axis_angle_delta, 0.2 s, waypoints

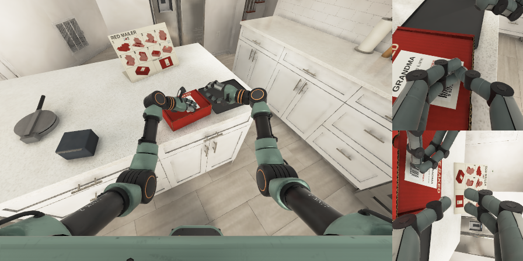R 715 -60 174, 52 83 -23, 14 18 97, 17, tips 0 -18 145, 12 17 146, -12 17 146. L 695 11 97, 51 -65 -56, -79 -61 -1, 0, tips 0 5 143, 12 -3 146, -12 -6 147. Base. Head 0 52. Camera 129 0 613, 62 0 -79, 0 -100 0

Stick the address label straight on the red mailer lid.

right position: 0.6 -0.8 0.2; gripper: 4.0; thumb: 0.0 -1.4 0.0; index: 0.0 1.4 0.0; middle: 0.0 1.4 0.0
left position: -0.2 0.0 1.5; rotation: 0.15 0.98 -0.08 0.8; gripper: 0.2; thumb: 0.0 0.9 0.2; index: 0.0 -0.9 0.1; middle: 0.0 -0.5 0.0
base: 0.0 0.0 0.0
